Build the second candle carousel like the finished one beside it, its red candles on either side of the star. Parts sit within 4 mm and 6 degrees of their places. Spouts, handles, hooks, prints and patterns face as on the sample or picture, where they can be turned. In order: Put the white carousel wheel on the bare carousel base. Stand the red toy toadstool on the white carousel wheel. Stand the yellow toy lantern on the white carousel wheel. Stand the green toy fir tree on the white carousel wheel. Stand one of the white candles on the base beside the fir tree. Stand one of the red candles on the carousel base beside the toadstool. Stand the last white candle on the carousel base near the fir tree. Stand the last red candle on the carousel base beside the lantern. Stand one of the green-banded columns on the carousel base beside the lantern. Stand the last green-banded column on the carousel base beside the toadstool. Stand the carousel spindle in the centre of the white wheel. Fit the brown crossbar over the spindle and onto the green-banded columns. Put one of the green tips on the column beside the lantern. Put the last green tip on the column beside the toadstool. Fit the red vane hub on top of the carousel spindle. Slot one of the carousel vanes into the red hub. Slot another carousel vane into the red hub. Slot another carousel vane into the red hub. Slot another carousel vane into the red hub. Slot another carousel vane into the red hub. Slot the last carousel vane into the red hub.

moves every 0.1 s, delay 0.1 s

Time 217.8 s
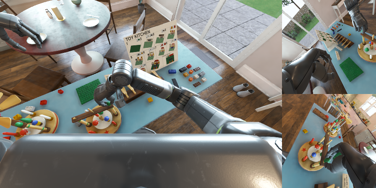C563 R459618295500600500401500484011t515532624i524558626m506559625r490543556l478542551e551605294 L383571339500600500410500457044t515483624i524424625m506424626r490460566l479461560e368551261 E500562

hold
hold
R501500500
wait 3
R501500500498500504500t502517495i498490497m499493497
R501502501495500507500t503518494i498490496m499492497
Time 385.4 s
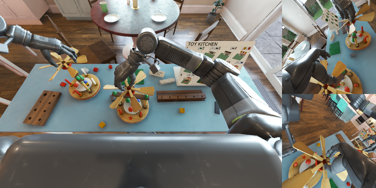C563 R483604311501600498409500458024t515528624i524567625m506567625r490540566l478539560e575578309 L405594339500600501410500457074t515498625i524408626m506408626r490460566l479461560e367559257 E500562

R501505500
R501505500500499499500
Rm500500501
R503505499
R504504498
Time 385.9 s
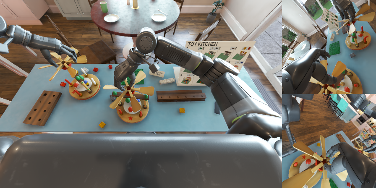C563 R483604311502600498409501458024t515528624i524567625m507567625r490540566l478539560e575578309 L405594339500600501410500457074t515498625i524408626m506408626r490460566l479461560e367559257 E500562

R505504497
R505504497
R504503498t500500501m499500500
hold
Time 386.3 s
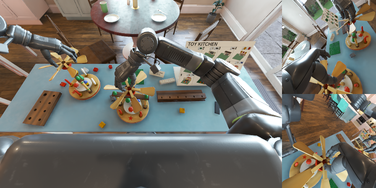C563 R484604310502600498409501458024t516527624i524566625m507567625r490540566l478539560e576578309 L405594339500600500410500457074t515498625i524408626m506408626r490460566l479461560e367558257 E500562

R501502499
R501501499
Rt500500499m501500500
R501500499
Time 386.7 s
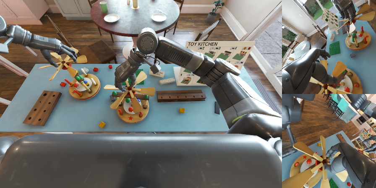C563 R484604310502600498409501458024t515527625i524566625m506566625r490540566l478539560e576578309 L405594339500600500410500457074t515498625i524408626m506408626r490460566l479461560e367558257 E500562

R501499499
R502498499m500500501
R502496499e502496501
R501495499e500495502
